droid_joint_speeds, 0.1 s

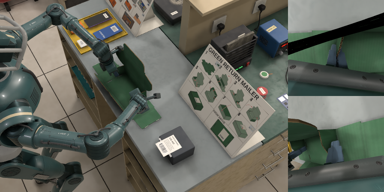R joints 98 39 -114 84 122 -39 21, 574 -119 894, 24 55 -80, 19 -83 -52, 0. L joints 90 28 -98 95 74 -75 70, 525 92 877, 28 -1 -96, -1 -100 1, 2. Torso joints 351. Base. Camera 247 -1022 2278, 21 54 -82, 93 -38 -1

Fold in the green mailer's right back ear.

[0.21, -0.35, -0.28, -0.01, -0.12, 0.21, 0.38, 1.00, 0.01, 0.00, 0.00, 0.00, 0.01, -0.01, 0.00, 1.00, -0.004, 0.000, 0.000, 0.00]
